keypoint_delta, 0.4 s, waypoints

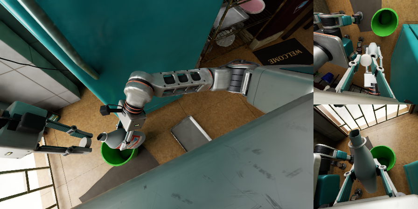R -146 547 58, -38 79 -48, -52 25 82, 50. L -215 402 34, 50 86 -10, -21 24 95, 33. Camera 1061, 0 93 36, 100 0 0

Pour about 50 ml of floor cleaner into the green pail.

R495555490528542550552529545 L467504483520488456487493472
